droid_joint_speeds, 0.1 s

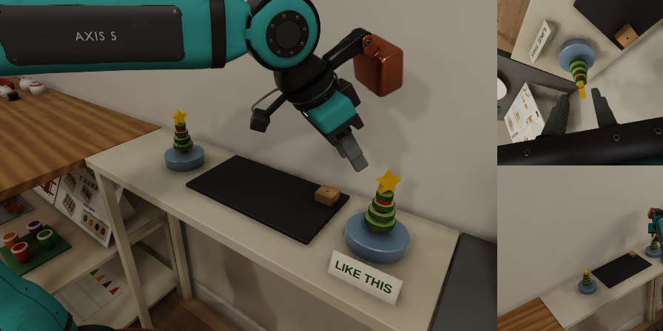R joints 50 -22 114 1 54 0, 382 -375 194, 36 -41 -84, 76 65 0, 35. Camera -76 -455 429, 76 43 -49, 48 -87 -3

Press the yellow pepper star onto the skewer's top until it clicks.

[0.00, 0.00, 0.00, 0.00, 0.00, 0.00, 0.68]
